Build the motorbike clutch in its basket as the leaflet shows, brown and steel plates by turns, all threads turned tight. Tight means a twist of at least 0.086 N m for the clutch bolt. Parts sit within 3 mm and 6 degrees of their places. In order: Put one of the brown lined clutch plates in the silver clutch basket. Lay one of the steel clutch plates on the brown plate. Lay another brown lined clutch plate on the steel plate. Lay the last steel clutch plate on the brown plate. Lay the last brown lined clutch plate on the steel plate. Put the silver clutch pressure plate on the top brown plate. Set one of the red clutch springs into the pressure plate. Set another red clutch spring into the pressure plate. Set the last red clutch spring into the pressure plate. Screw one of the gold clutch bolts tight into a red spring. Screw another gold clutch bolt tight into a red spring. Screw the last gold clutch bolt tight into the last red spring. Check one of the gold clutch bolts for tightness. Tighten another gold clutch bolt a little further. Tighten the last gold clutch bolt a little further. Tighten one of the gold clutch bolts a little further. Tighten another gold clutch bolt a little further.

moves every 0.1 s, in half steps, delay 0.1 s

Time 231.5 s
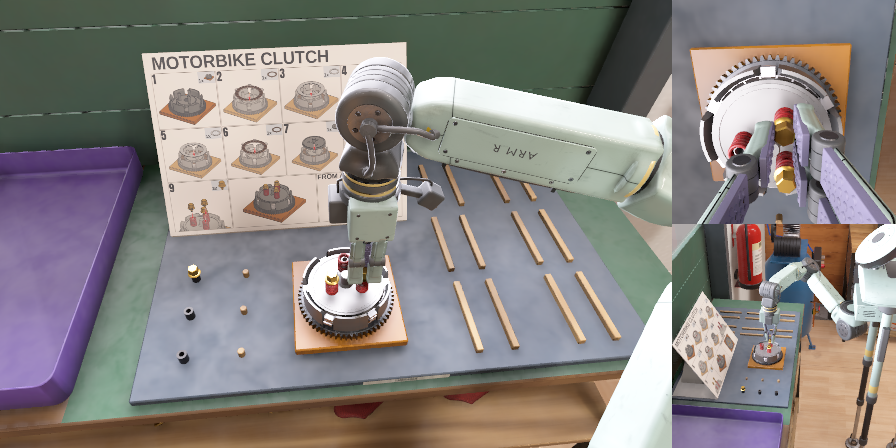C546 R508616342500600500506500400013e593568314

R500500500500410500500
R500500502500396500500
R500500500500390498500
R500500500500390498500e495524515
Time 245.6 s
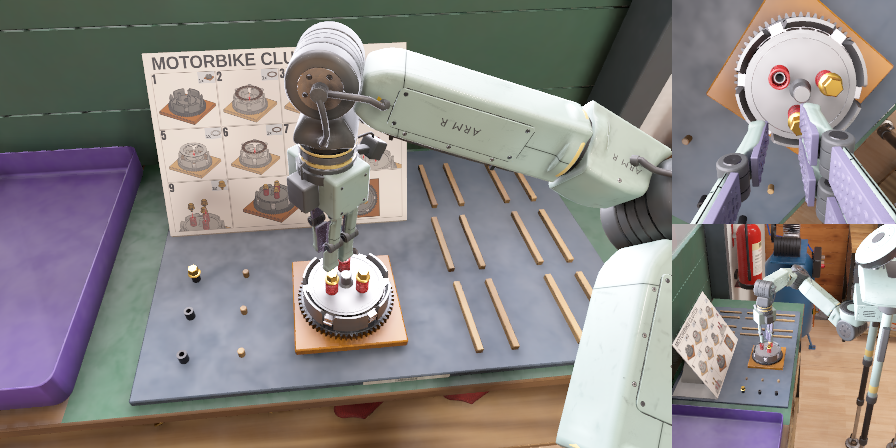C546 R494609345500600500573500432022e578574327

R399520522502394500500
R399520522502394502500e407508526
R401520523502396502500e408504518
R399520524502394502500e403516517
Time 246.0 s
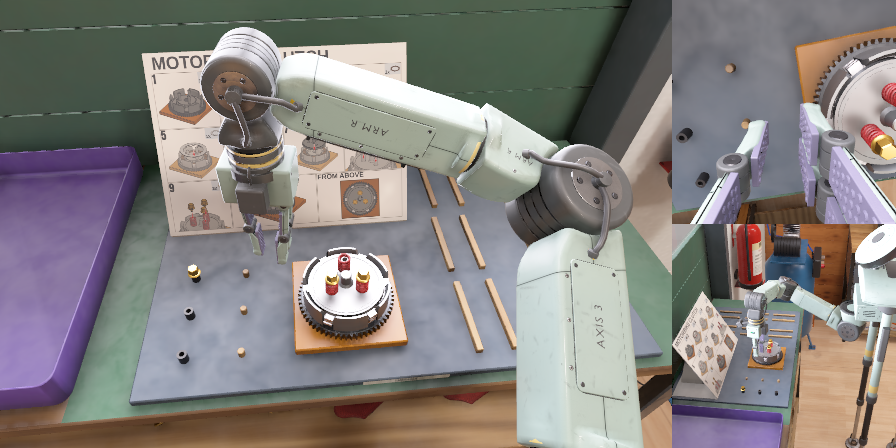C546 R474612349500600499600500499022e558579335

R399524522502396500500
R404528521502400500500e408508501
R414534519502412502500e425504497
R427540518502424502500
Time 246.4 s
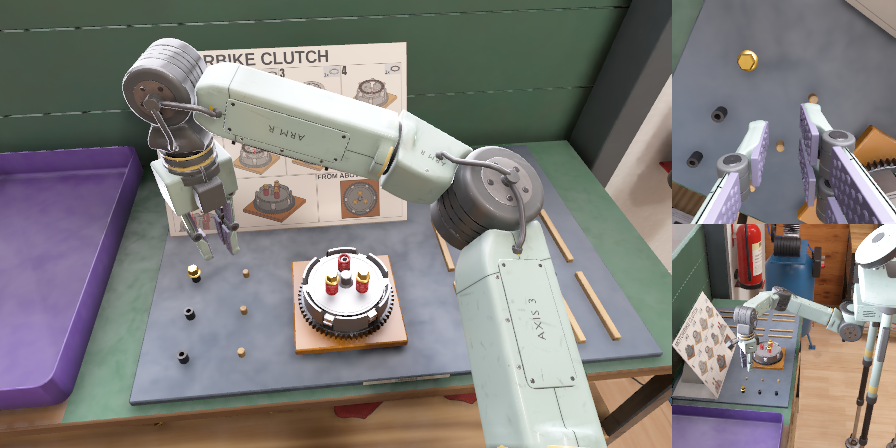C546 R453617354501600499575500566022e537582338

R450548514502446502500
R474544509502472502500
R491528504
R498510502
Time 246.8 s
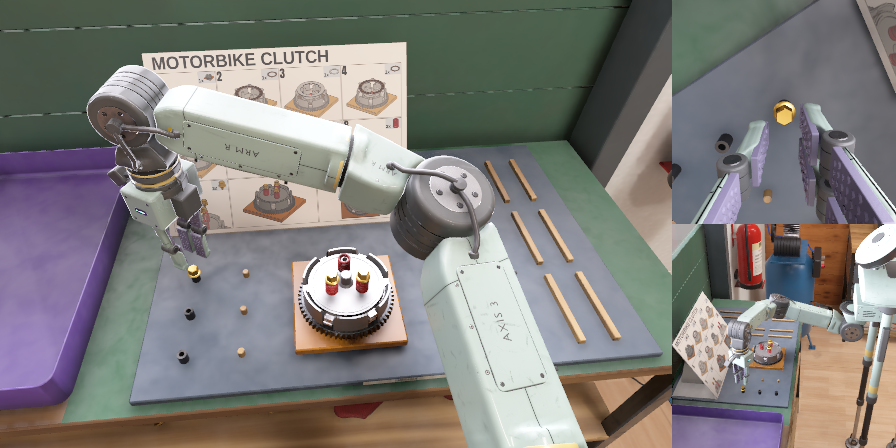C546 R442626356501600500543500590022e528586338

hold
R502500500500500500500
hold
R500502500
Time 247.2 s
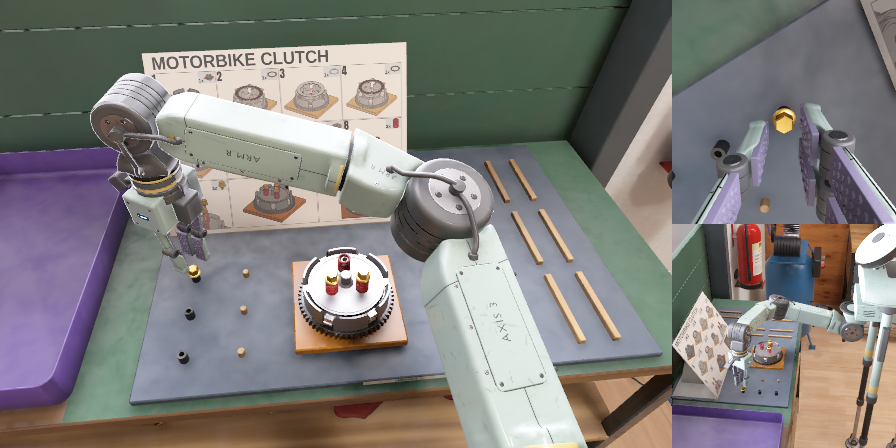C546 R442627356500600500542500591022e528587338

R500514500500504500500
R502526500500508500500
R502528500
R500522500
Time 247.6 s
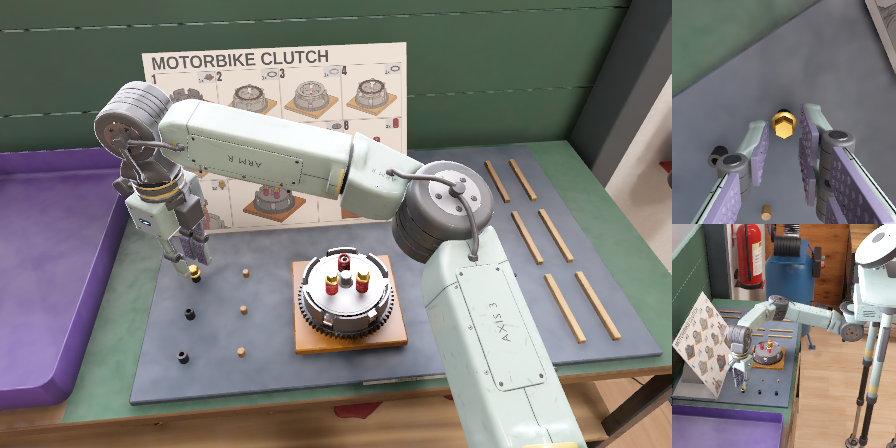C546 R442630356500600500545500589022e528588338

R498510500
R500504500
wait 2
R500500500500500500487
hold
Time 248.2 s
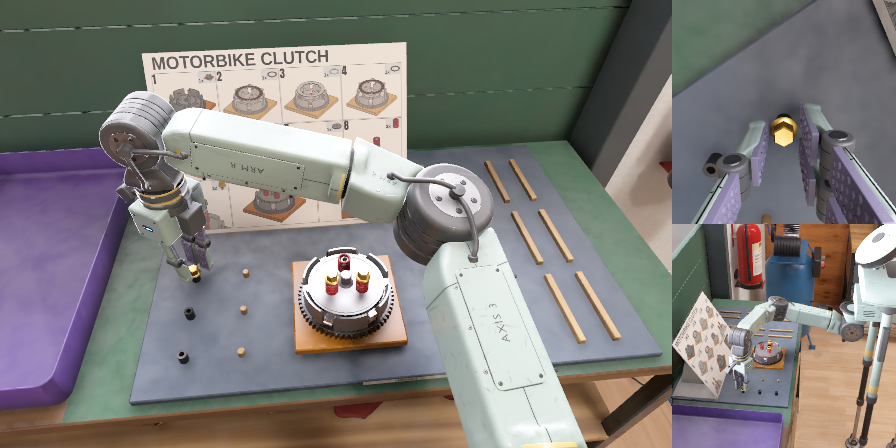C546 R442633356500600500545500589022e529589339

hold
hold
hold
hold
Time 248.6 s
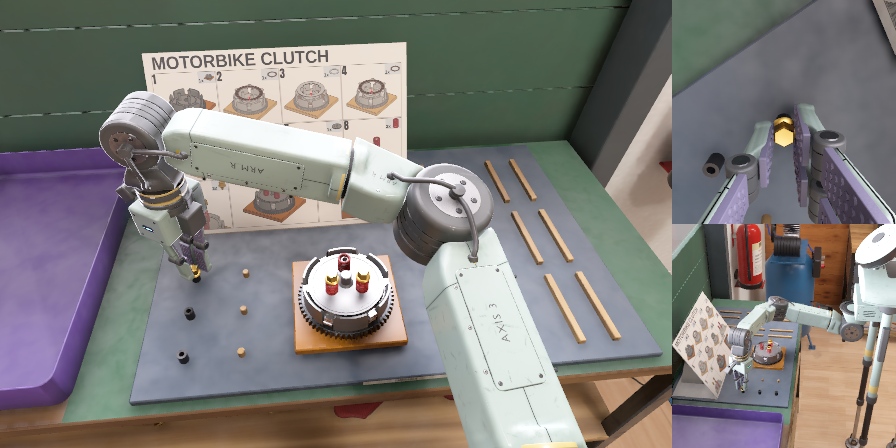C546 R442633356500600500545500589014e529589339

R500496500
R500480500500496500500
R504460499500486500500
R519442498500458500500
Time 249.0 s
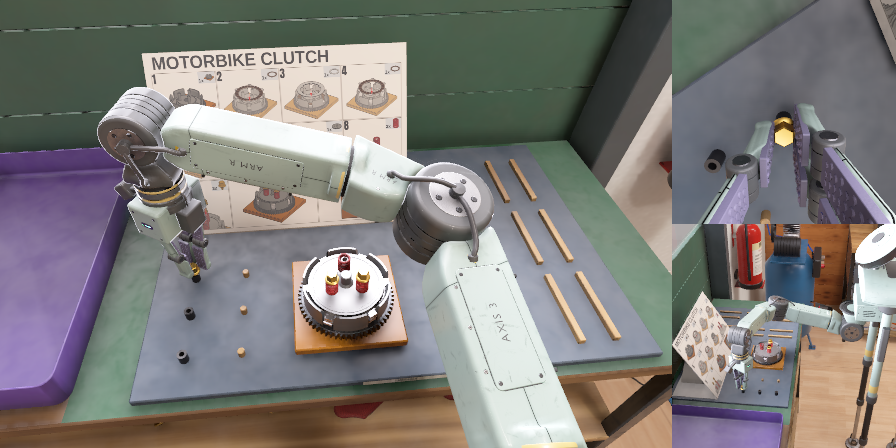C546 R442630356500600500543500590013e529589339

R538434496500428500500
R562440495500410500500e556468495
R583452493500404500500e578470496
R598466492498404500500
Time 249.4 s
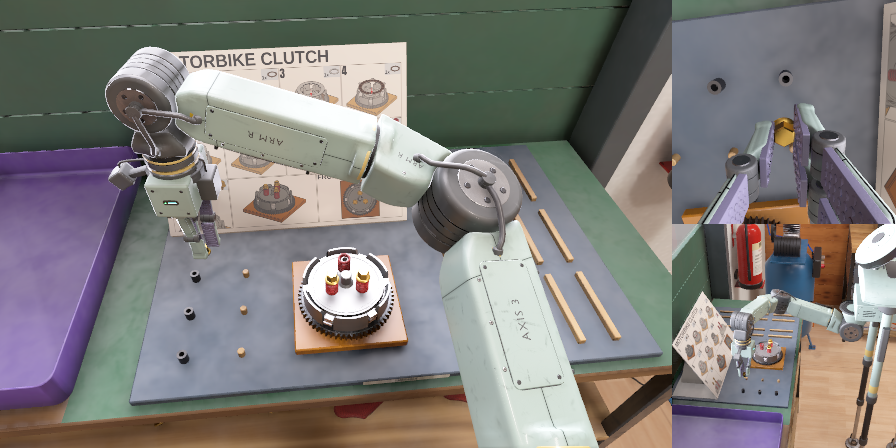C546 R451618355500600501494499600013e534583338

R602474490498406500500e595492495
R604484491498410498500e597488487
R606484489500412498500e597492483
R604484489498414498500e595490477
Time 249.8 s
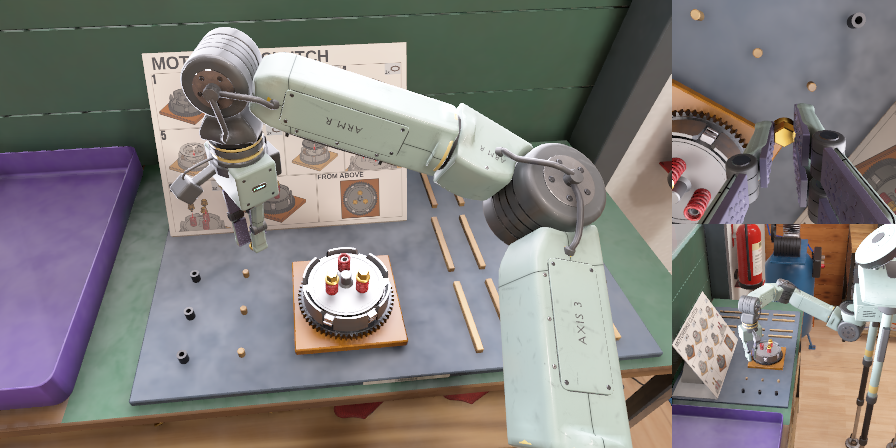C546 R472613353500600501435499576013e554580336

R604484489498414498500e594496472
R600488490498416498500e589490465
R589494492498424500500e578502469
R573502495498440500500e565500471
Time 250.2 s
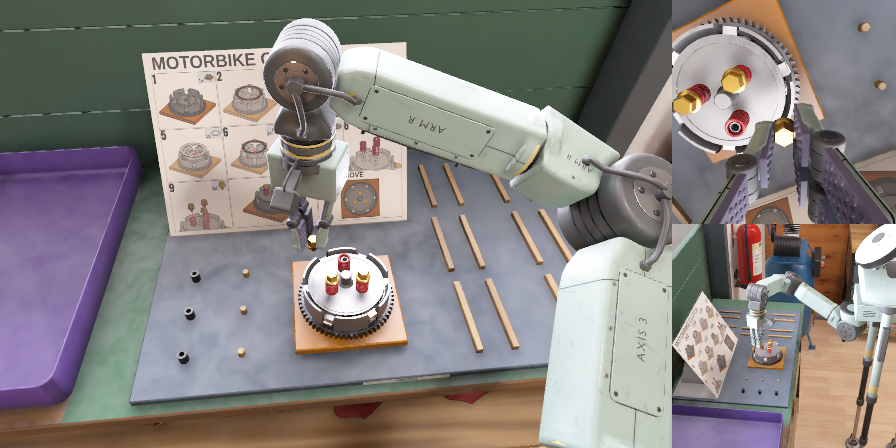C546 R493610351500600501403500526013e573579331

R550510496498458500500e548498475
R525510497500478498500e524492484
Re507496493
hold
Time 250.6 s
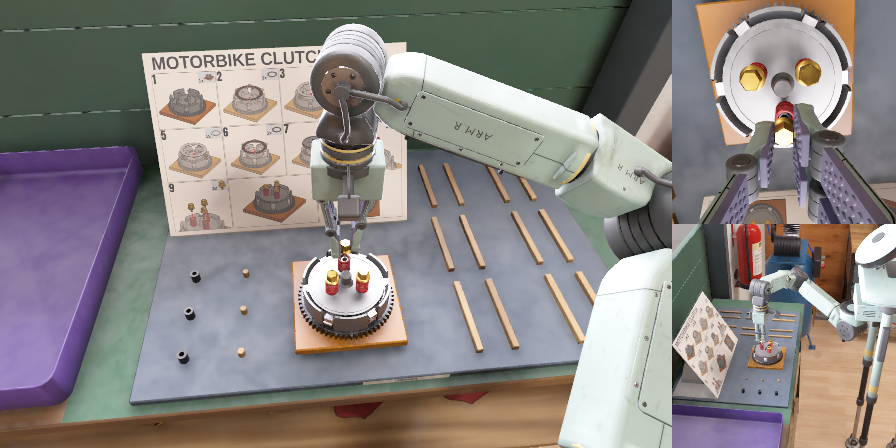C546 R502611350500600500400500500013e584578326

hold
R500508502
R500518502
R500522500
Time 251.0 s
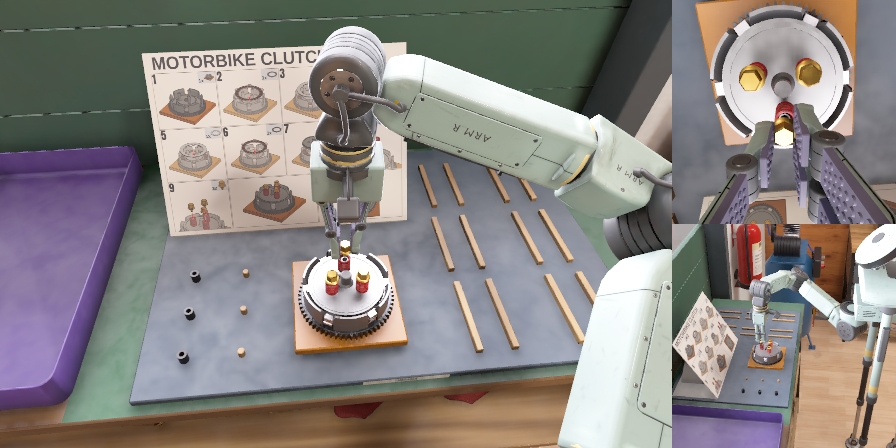C546 R502612350500600500400500500013e584579326

R500516500500506500500
R500508500500530500500
R500502500500560500500
R500502500500588500500
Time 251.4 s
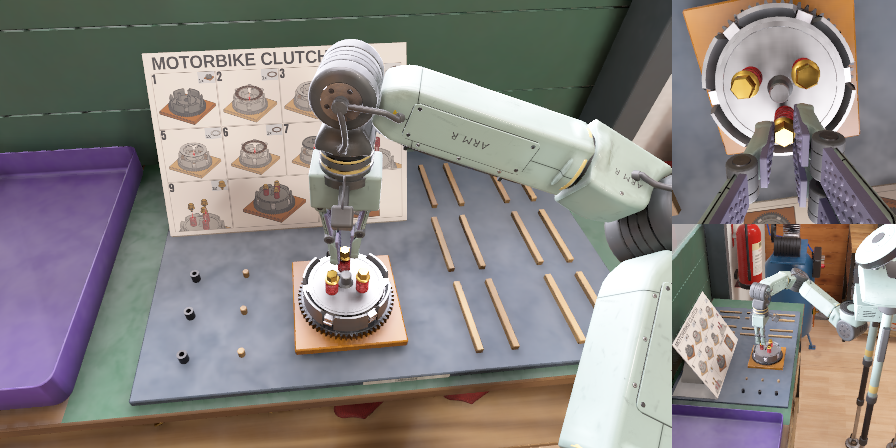C546 R502615350500600500401500514013e584579325

R502502500500606500500
R502502500500612500500e504470482
R502502500500614500500e502480488
R500502500500612500500e502500500
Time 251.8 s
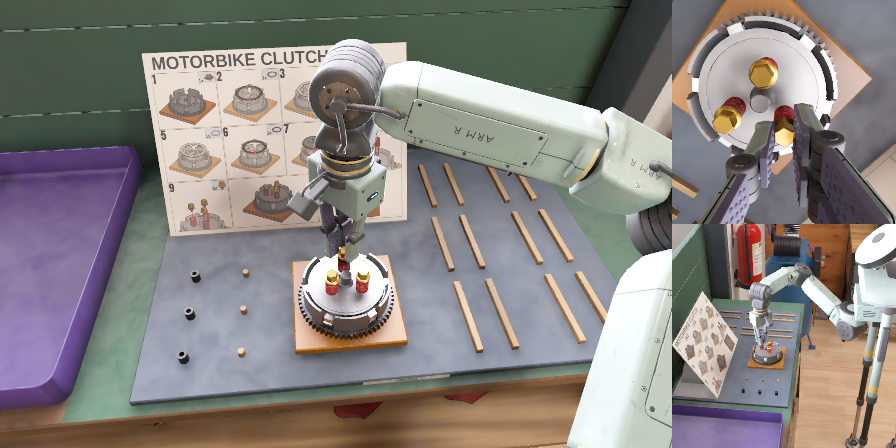C546 R502615350500600500436500577013e585572322

R500502500500614500500e502502500
R502502500500614500500e500504502
R502502500500614500500e501496496
R502502500500616500500e500498498
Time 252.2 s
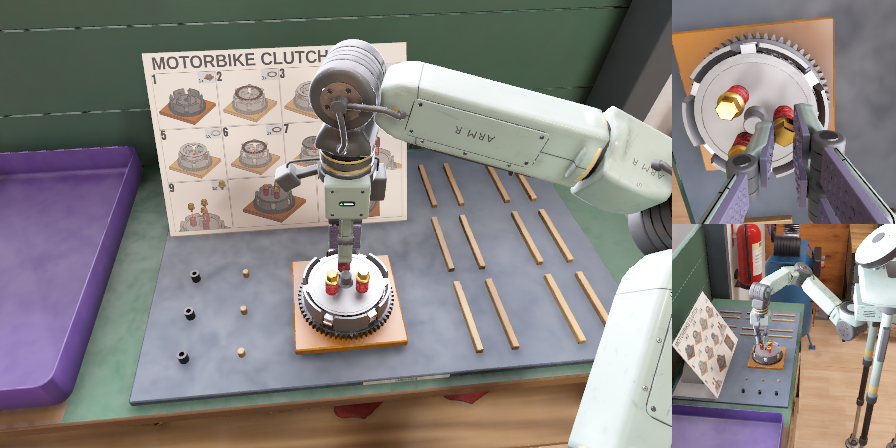C546 R502615350500600500510500599013e585572321

R502502500500616500500e500502502
R502502500500616500500e500500500
R502502500500614500500e499506504
R502502500500616500500e500504502
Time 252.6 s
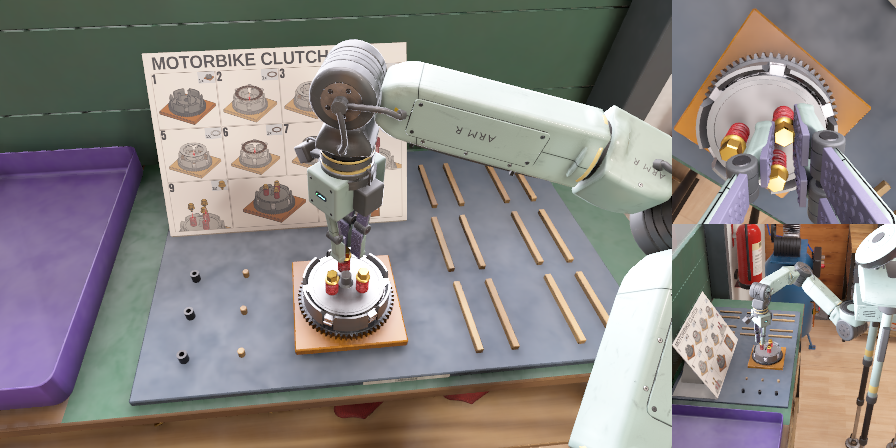C546 R501615350500600500579500561013e586572321

R502502500500614500500e500504502
R502502500500614500500e499494496
R502502500498616500500e498498500
R502502500498614500500e500502502
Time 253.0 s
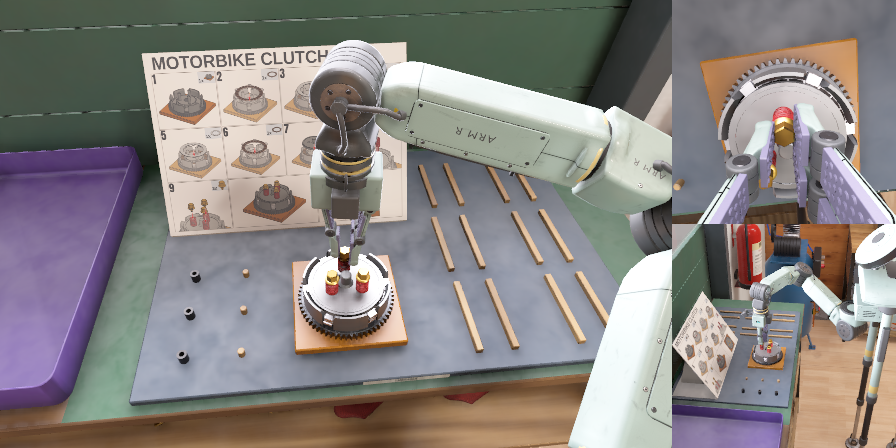C546 R502615350500600500599500485013e586572321

R502502500500614500500e500500502
R502502500500616500500e499506504
R502502500500616500500e499494496
R502502500500614500500
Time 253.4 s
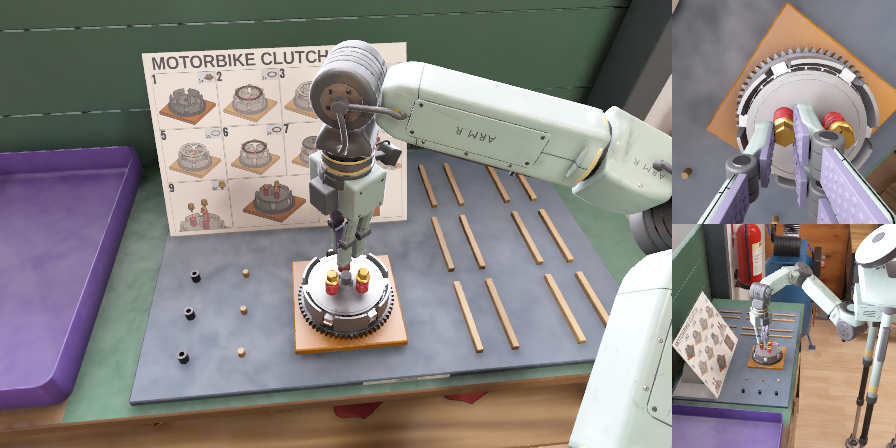C546 R502615350500600500557500418013e586572321

R500502500500606500500e498484491
R500502500498570500500e499504504
R500502500498528500500
hold
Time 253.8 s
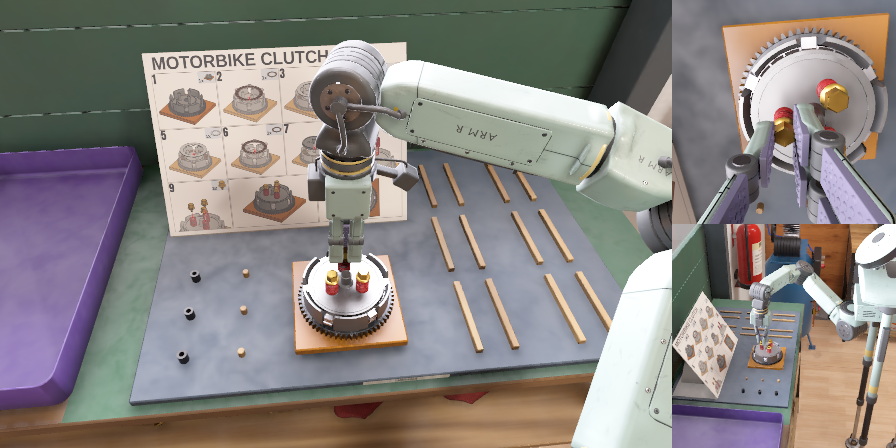C546 R502615350500600500500500400013e585569320

hold
R502502500500468500510
R500502500500436500508
R500502500500410500500
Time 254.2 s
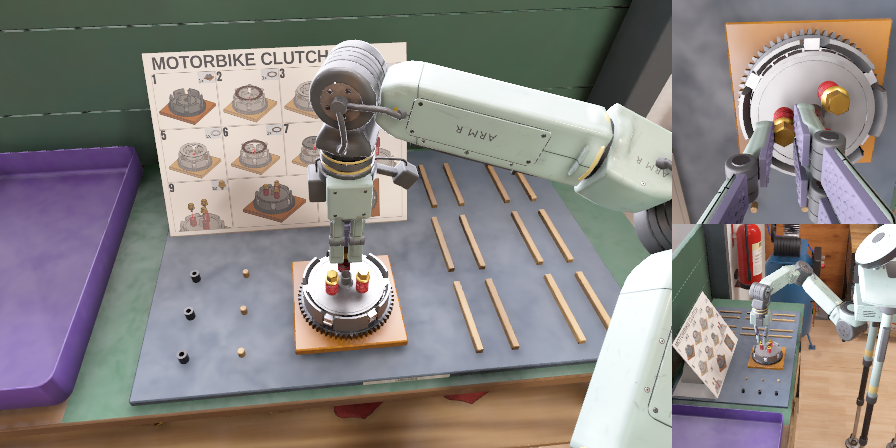C546 R502615350500600500513500401016e586570320

R500500500500394500500e494546527
R500500500500386500500
R500500500500386500500e495528515
R500500500502388500500e497510505
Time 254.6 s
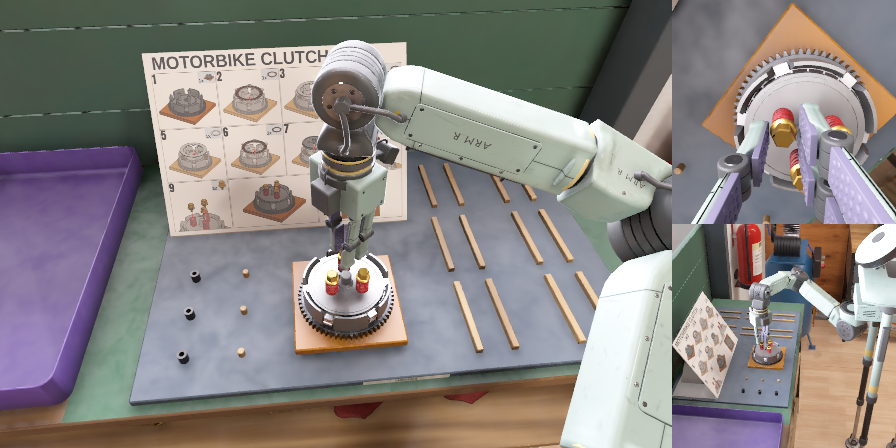C546 R502616350500600499577500436021e585579325

R500498500502388500500e498494498
R500500500500386500500e498502502
R500500500500386500500e500496498
R500500500500384500500
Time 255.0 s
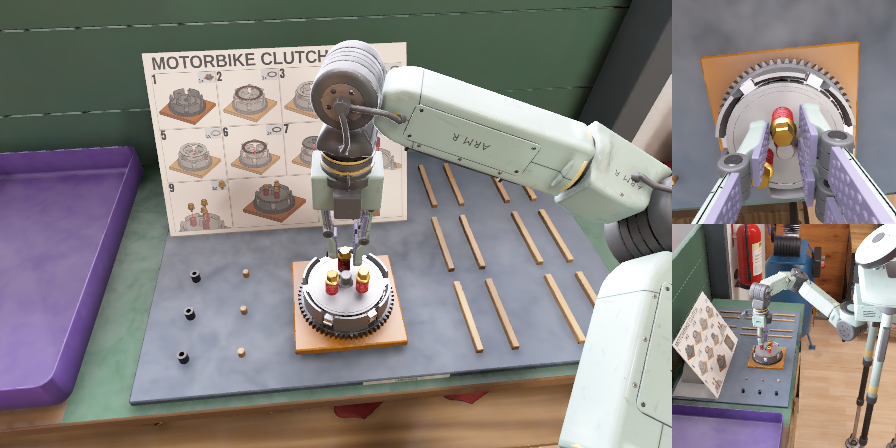C546 R502615350500600500600500509021e585580326

R500498500500386500500e500496498
R500500500500386500500e498502502
R500500500502388500500e501492496
R500500500500386500500e499506504
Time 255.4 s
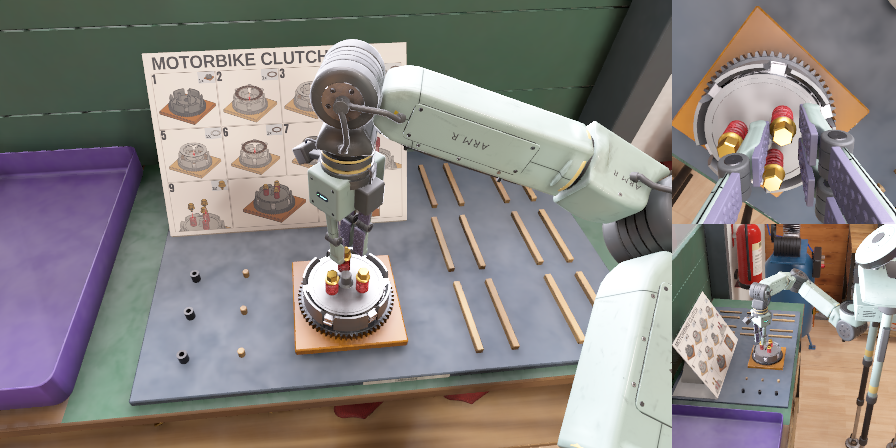C546 R502615350500600500561500579021e585580326

R500500500500386500500e500496498
R500500500500386500500e500500500
R500500500500386500500e501494496
R500500500500384500500e500504502
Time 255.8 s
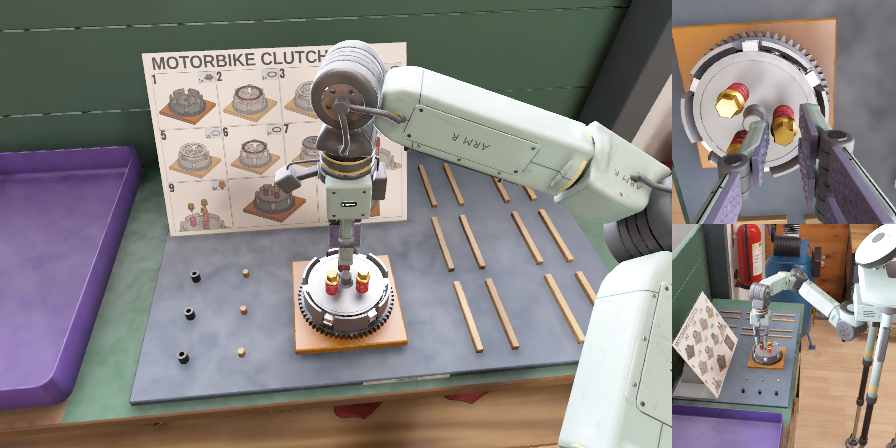C546 R502615350500600500486500599021e585580326

R500500500500388500500e500498500
R500500500500386500500e500504502
R500500500500386500500e500498498
R500500500500386500500e500504502
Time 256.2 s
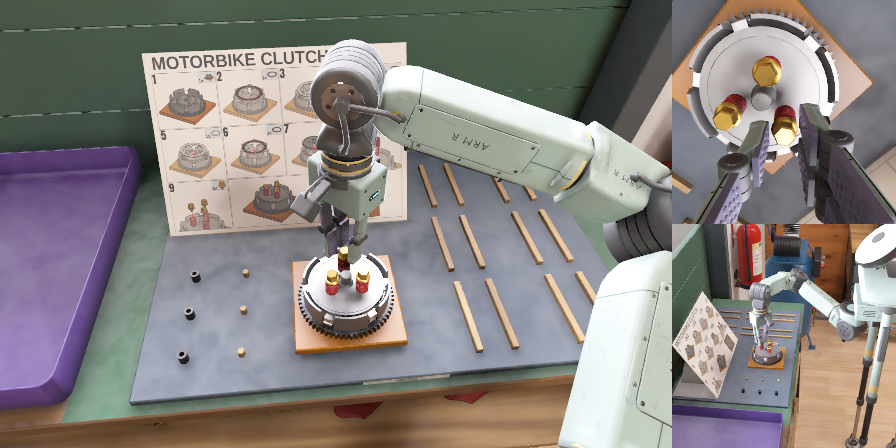C546 R502615350500600500419500559021e585580326

R500498500500386500500e500498500
R500500500500386500500e503494496
R500500500500386500500e500496498
R500500500500388500500e500500500
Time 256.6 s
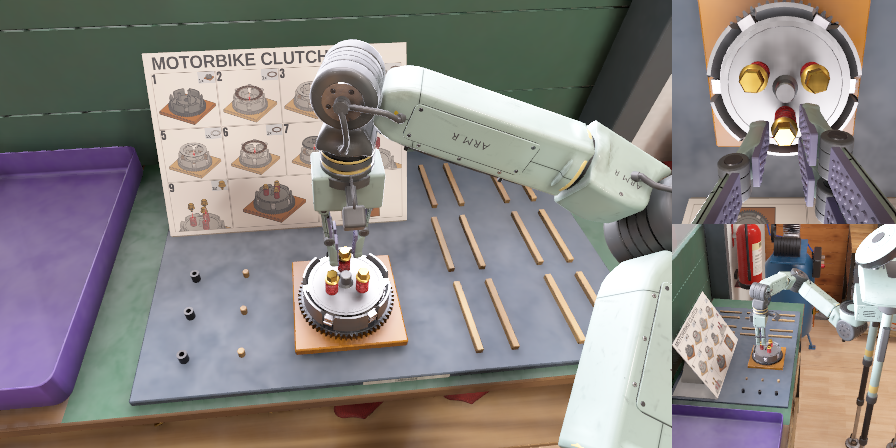C546 R502615350500600500402500482021e585580326

R500500500500392500500e500500500
R500500500500432500500
R500500500500472500500
hold
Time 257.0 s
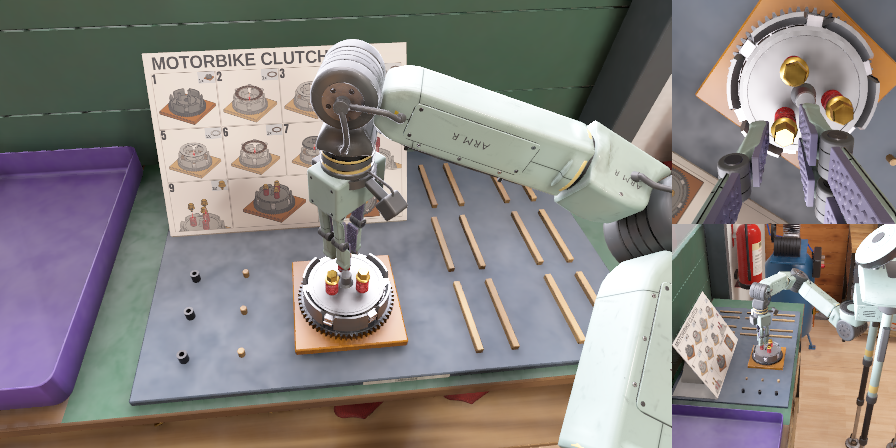C546 R502615350500600500429500429021e585580326

hold
R500500500500530500488
R500498500500562500500
R500498500500590500500
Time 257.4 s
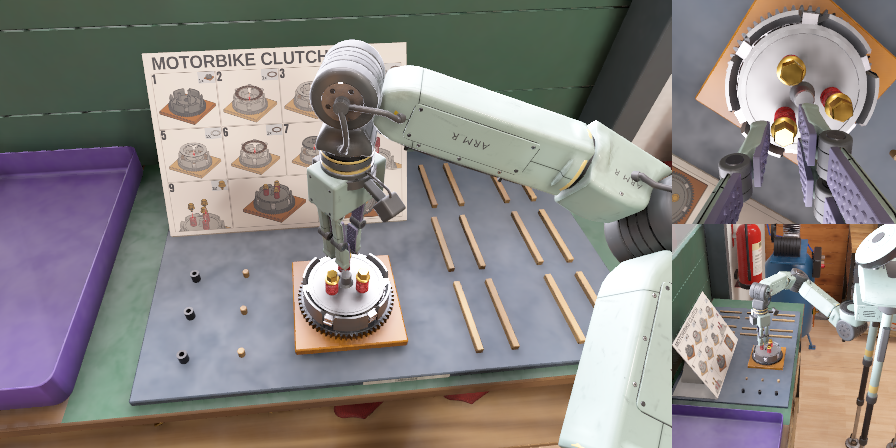C546 R502615350500600500421500439017e585580326

R500500500500606500500e503452474
R500500500500612500500e502466482
R500500500500614500500e500482490
R500500500500612500500e502504500
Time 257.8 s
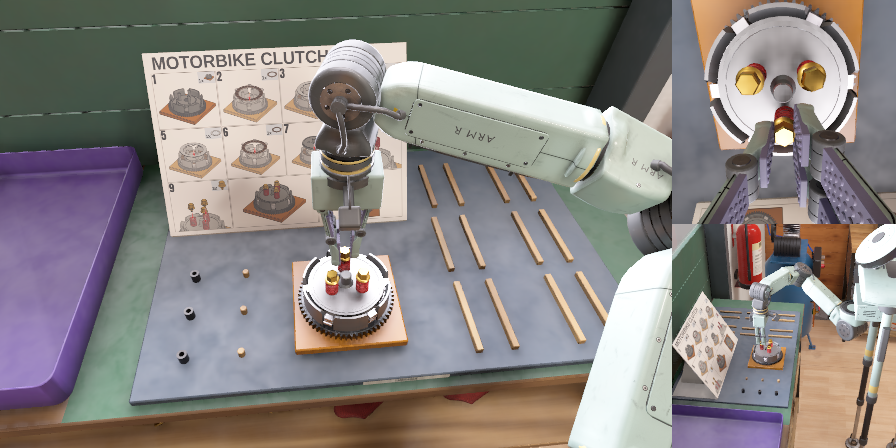C546 R502615350500600500400500508014e585572322

R500500500500614500500e501494496
R500500500500614500500e500498500
R500500500500616500500e500496498
R500500500500614500500e498502502
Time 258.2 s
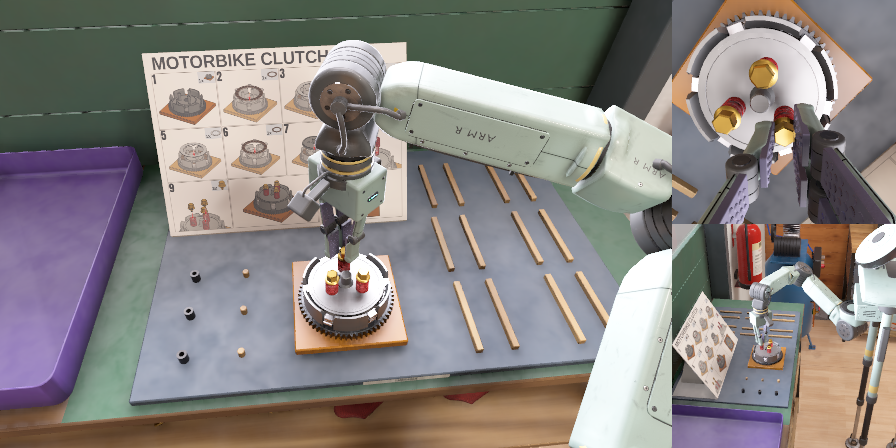C546 R502615350500600500436500577013e585571321

R500500500500616500500e500504502
R502500500500612500500e500500500
R502500500500612500500e500504502
R502500500500616500500e500500500
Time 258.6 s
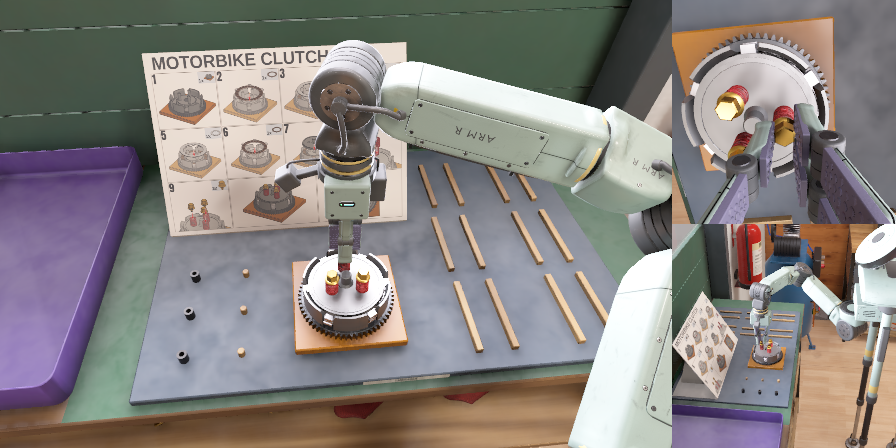C546 R502615350500600500511500599013e585572321

R500500500500614500500e500502502
R500500500500612500500e498494498
R502500500500612500500e498496498
R502500500500612500500e500502500
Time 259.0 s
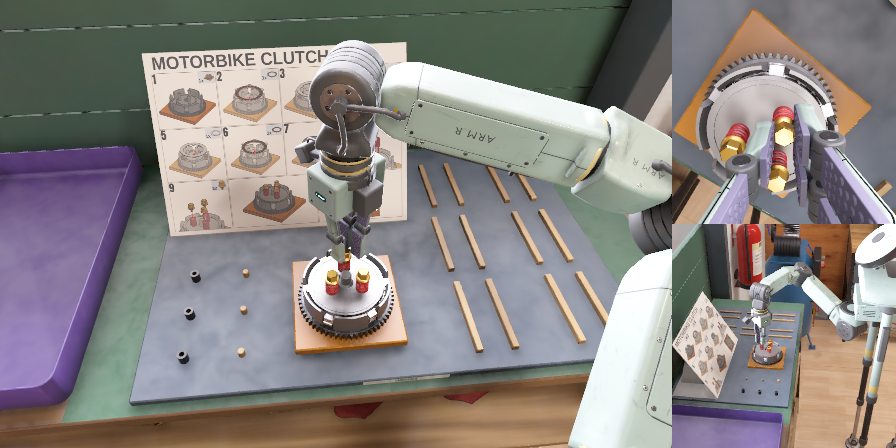C546 R501615350500600500579500561013e585572321

R502500500500614500500e500500500
R502500500500614500500e499504504
R502500500500614500500e500500500
R502500500500612500500e500504502
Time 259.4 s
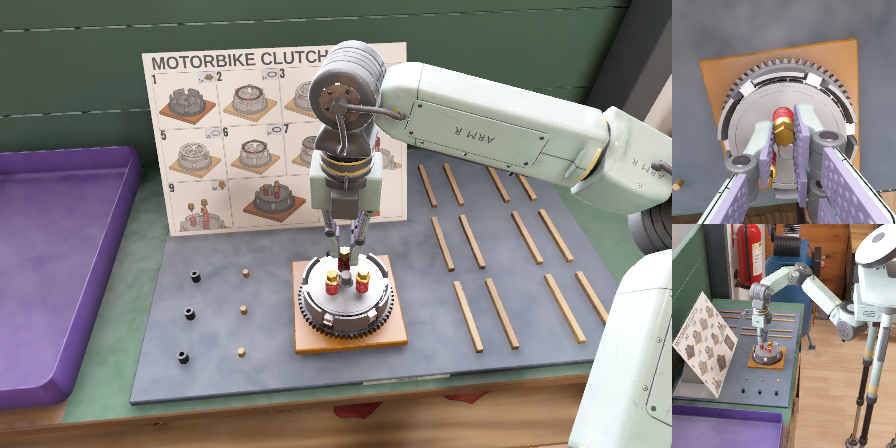C546 R501615350500600500599500485013e585572321

R502500500500614500500e499494496
R502500500500616500500e500496498
R502500500500614500500
R502500500500614500500e499492496
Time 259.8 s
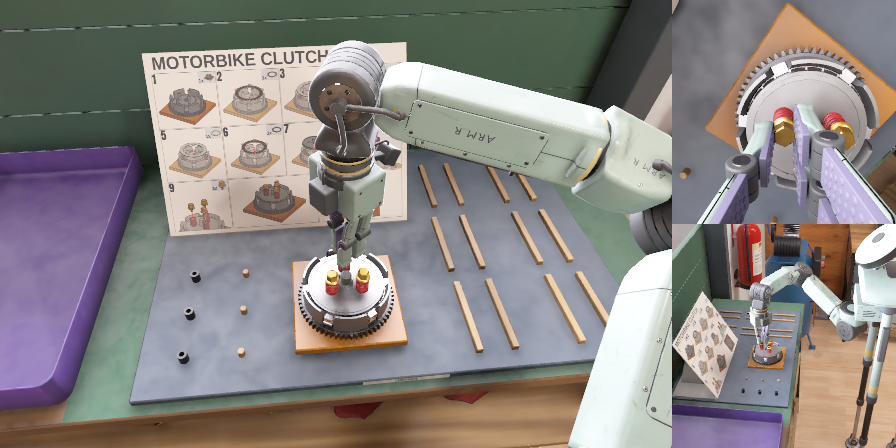C546 R502615350500600500558500418013e585571321

R502500500500608500500e499492496
R502500500500570500500
R502500500500530500500
hold
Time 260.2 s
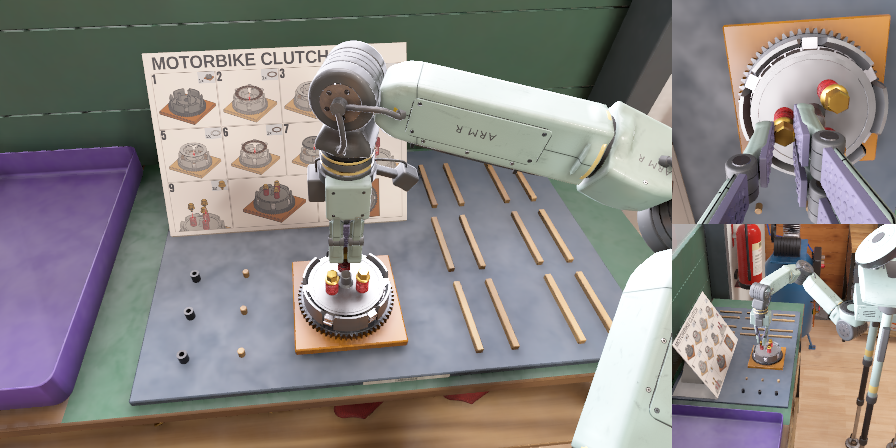C546 R502615350500600500501500400013e585569320

hold
R500500500500468500510
R500500500500436500508
R502500500500408500500
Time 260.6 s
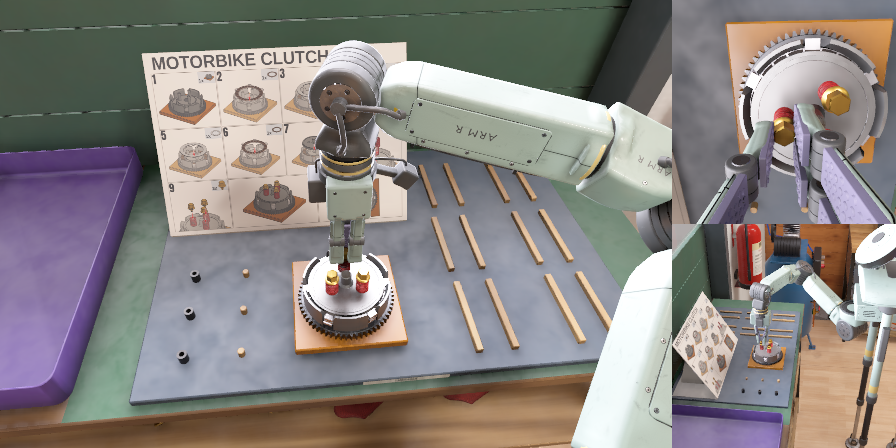C546 R502615350500600500513500401016e586569320

R500500500500394500500e496550528
R500500500500388498500
R500502500500386498500
R498500500500384500500e496514507
